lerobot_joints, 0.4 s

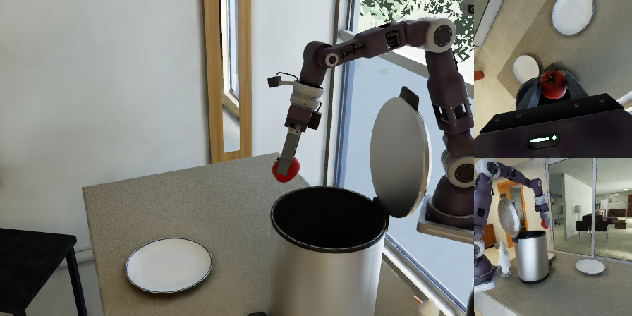R joints -17 16 25 88 -1 59 30, 473 245 1162, 17 27 -95, 21 -95 -24, 58. Camera 126 1208 1703, 39 -80 -45, -90 -43 -2
{"j1.pos": -17.4, "j2.pos": 16.2, "j3.pos": 24.9, "j4.pos": 88.3, "j5.pos": -1.3, "j6.pos": 59.0, "j7.pos": 29.7, "grip.pos": 53}

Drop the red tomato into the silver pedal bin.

{"j1.pos": -18.0, "j2.pos": 15.7, "j3.pos": 25.5, "j4.pos": 88.5, "j5.pos": -0.2, "j6.pos": 60.1, "j7.pos": 30.3, "grip.pos": 49}
